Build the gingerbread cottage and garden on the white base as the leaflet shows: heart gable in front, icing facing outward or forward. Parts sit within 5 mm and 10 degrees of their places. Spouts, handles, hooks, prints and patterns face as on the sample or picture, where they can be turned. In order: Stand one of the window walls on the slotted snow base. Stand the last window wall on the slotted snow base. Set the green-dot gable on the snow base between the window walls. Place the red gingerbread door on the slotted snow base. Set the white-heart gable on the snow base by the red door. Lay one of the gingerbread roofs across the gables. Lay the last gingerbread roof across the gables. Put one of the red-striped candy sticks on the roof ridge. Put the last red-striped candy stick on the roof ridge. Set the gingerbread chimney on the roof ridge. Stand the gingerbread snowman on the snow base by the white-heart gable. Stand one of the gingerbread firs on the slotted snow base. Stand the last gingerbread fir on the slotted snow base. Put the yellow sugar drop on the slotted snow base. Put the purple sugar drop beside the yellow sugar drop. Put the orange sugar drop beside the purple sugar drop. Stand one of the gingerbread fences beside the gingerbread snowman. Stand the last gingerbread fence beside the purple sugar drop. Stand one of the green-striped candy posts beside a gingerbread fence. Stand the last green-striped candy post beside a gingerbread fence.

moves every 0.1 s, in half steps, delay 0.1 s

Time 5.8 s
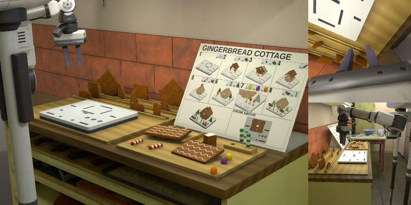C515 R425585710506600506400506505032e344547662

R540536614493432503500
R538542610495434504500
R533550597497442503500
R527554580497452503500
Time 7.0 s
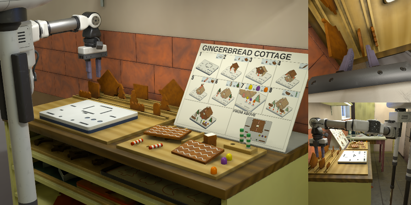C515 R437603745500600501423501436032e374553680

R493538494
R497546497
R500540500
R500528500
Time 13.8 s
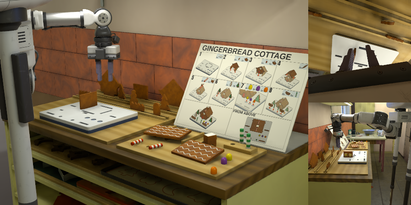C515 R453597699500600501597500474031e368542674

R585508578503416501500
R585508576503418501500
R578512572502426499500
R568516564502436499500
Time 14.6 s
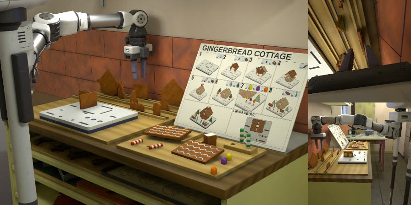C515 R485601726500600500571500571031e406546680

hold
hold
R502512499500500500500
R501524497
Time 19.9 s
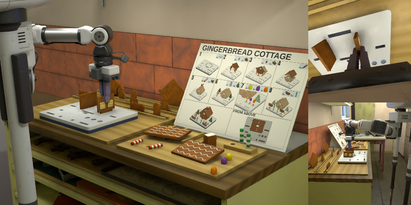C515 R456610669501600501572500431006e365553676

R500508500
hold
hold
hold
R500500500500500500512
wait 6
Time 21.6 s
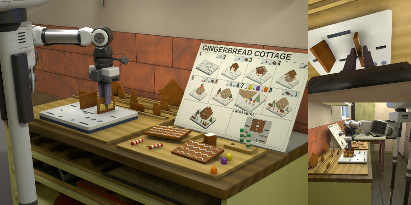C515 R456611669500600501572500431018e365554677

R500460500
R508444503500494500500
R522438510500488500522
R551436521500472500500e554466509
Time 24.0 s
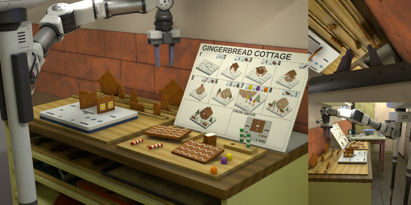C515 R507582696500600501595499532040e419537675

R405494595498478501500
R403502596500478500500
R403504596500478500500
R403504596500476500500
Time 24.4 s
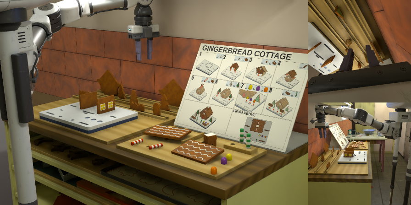C515 R487580716501600500589499546032e406537677

R405506595500476500500
R405510595501478502500
R406514595501478502500
R416524586502480499500
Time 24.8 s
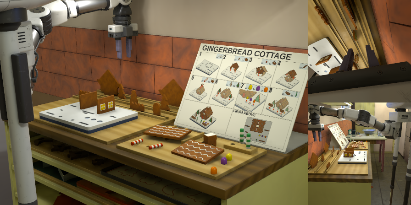C515 R467582736500600500580500560032e399539678

R429532571502482499500
R453538547
R477536526501494502500
R492524510
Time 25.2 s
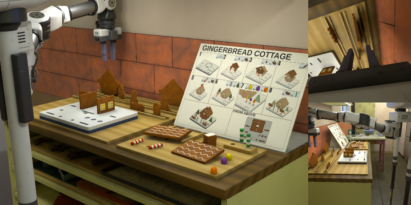C515 R452588751501600500572499569032e397545680

hold
hold
hold
hold
R501514497
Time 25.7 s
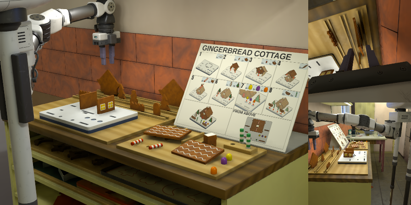C515 R451591753500600501571500570032e397546681

R500530496500498500500
R501546497
R502554499
R502548499
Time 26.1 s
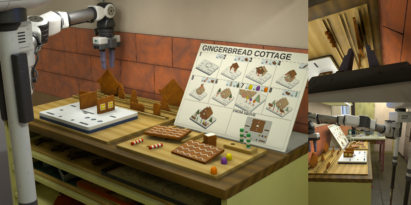C515 R451596752500600501570500571032e395548681

R500532500
R500516500
hold
hold
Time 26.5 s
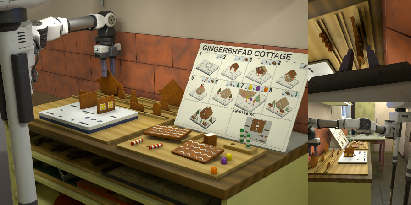C515 R451603752500600501570500571032e394551682

R500500500500500500468
hold
hold
hold
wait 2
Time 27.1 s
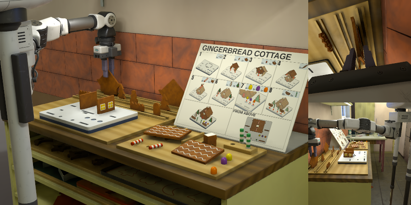C515 R451604752500600501570500571014e394551682

hold
hold
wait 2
R500480500
R500458500
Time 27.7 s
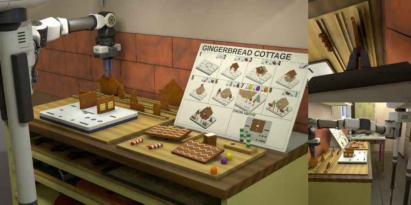C515 R451604752500600501570500571007e394551682

R501428493
R501410482
R503404462
R502418440
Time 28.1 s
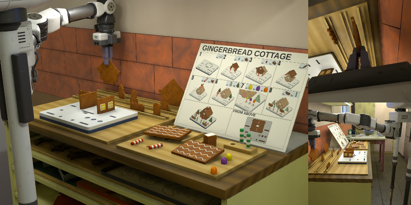C515 R452588750500600501570499571007e395545680

R505448412
R505478393
R506508381e421496485
R506524381497498499500e428514491
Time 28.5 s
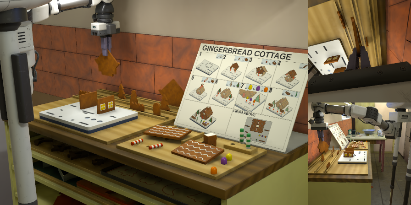C515 R453579731500600502570499571007e384535675

R507532383e440512489
R506534381e449524494
R506536381e458532499
R507538389
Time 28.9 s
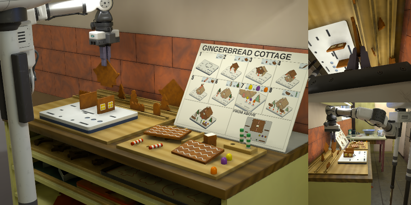C515 R454585706500600501570499572007e370538673

R508538405
R504536421
R504534450500498500500
R502530475
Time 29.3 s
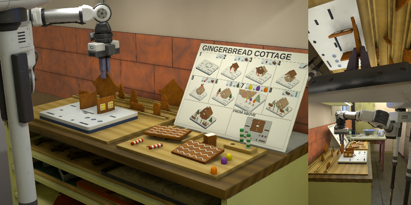C515 R455593687500600501570499572007e365540672

R501518493
hold
R500500500
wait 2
R500504500
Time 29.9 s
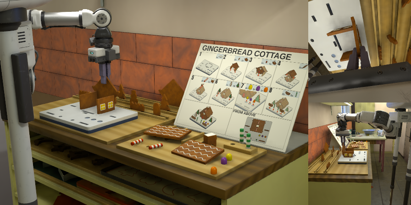C515 R455596685500600501569499572007e365541672

R499508498
R498510496
R499508498
R499508498
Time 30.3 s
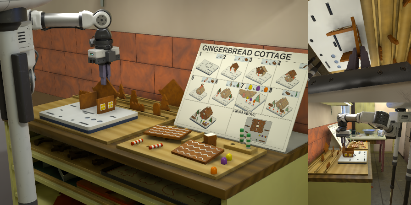C515 R455598685500600501569499572007e364541672

R500510500
R500510500
R500508500
R500508500
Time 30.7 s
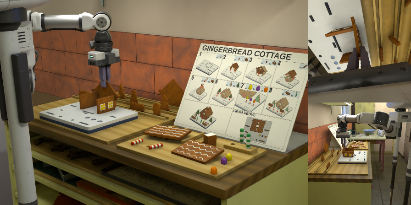C515 R455600685500600501569499572007e364542673

R500510500
R500508500
hold
hold
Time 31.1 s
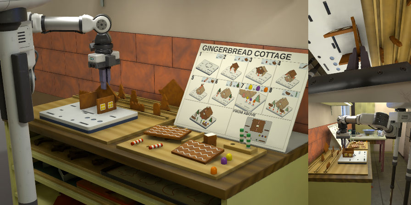C515 R455601685500600501569499572007e364543673

R500502500500500500511
hold
hold
hold
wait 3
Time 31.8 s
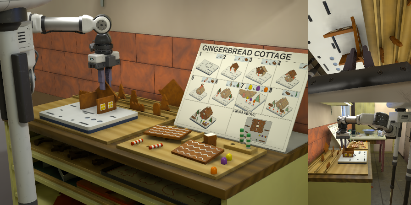C515 R455602685500600501569499572018e364543673

hold
R500478500
R502456499
R507440497
R518440492500500500514
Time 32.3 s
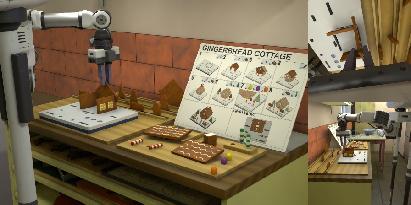C515 R455596685500600501569499572018e364541672

R548456481e548500518
R582480468e577522535
R605506460e601516536
R616522455e612502524
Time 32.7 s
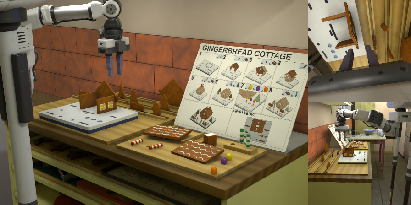C515 R464588681501600501569499572032e374540675

R617532454e615504516
R614540456
R601548461
R580554468
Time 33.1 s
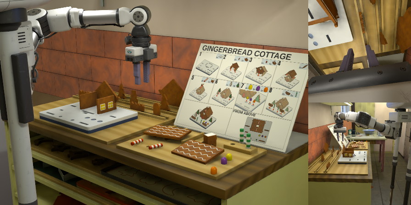C515 R491595670500600501569499572032e398541679

R550550480
R525540491
R510522498
R502508499
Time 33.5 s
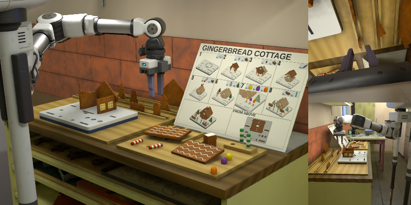C515 R501605667500600501569499572032e410545680

hold
hold
R500512500
R502524499
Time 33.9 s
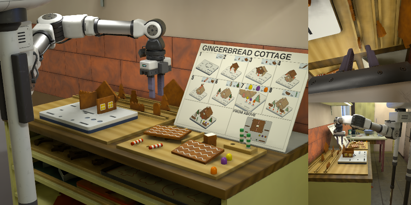C515 R501605666501600501569499572032e410546680

R502540499
R500546500
R498540501
R500528500
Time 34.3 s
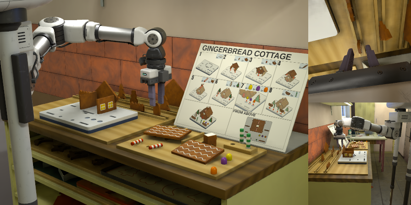C515 R501612666501600501569499572032e411549681

R500514500
hold
R500500500
R500500500500502500468
hold
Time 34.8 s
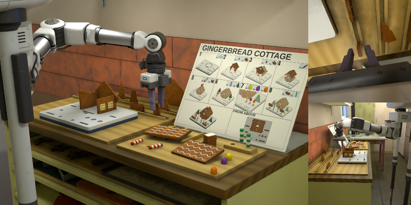C515 R501616666501600501569499572032e411551681

hold
hold
hold
hold
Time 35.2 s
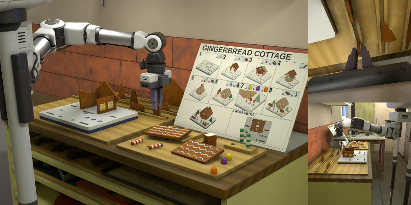C515 R501616666501600501570499572007e411551681

hold
hold
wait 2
R500478500
R498454501500504500500
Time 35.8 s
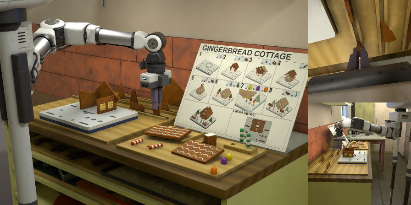C515 R501616666501600501570499572006e411551681

R485434500500522500500
R469430499500544500500e467482499
R452436500500566500500e451490502
R439448501500584500500e444500503
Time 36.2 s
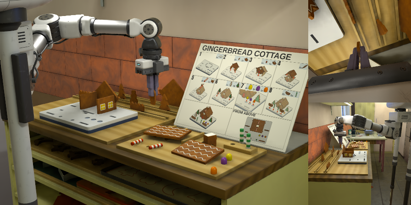C515 R496602666501600501584498555006e407546680

R433462502501592502500e441510505
R433472502499594503500
R435478501499596503500
R435482501500596500500
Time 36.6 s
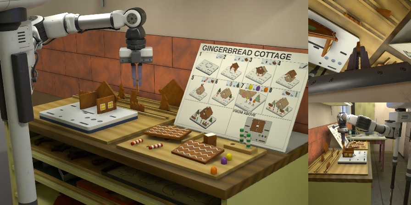C515 R483595667501600501600499492006e395547681

R435486501500596500500e437516497
R433488502498596501500e434500490
R432488500498596501500e434492484
R434488499500596500500e435492481
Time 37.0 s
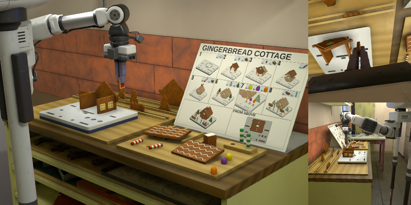C515 R470592667501600501577500436006e381550681

R435492501500596500500e436498480
R435496501501596502500e433498477
R433502502501596502500e430494472
R432508500500596500500e430504470
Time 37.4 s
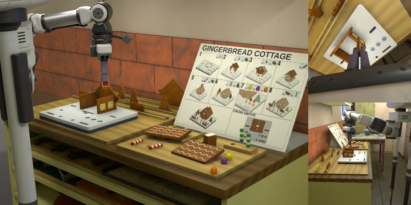C515 R455590667501600501509501400006e367549676

R435522501498594501500e429508468
R437538502498592501500e438530473
R450556501500576500500e451556485
R464570498500554500500
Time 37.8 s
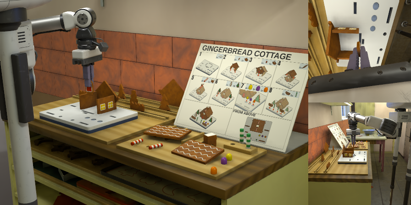C515 R441596668501600500446501416006e352552670

R480566500500530500500
R492550501500512500500
R498526501
hold
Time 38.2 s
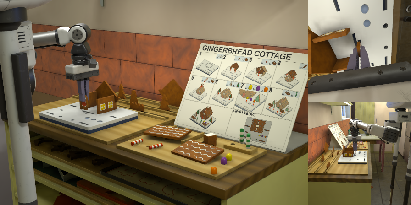C515 R437608668501600500431501428006e347563669

R500500500
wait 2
R500504500
R498508501
R498510501
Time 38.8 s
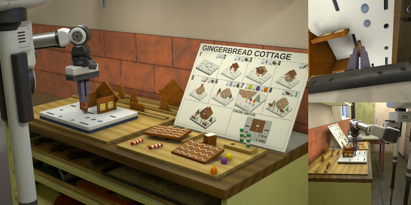C515 R437609668501600501431501428006e347564669

R500508500
R500508500
R500508500
R500510500
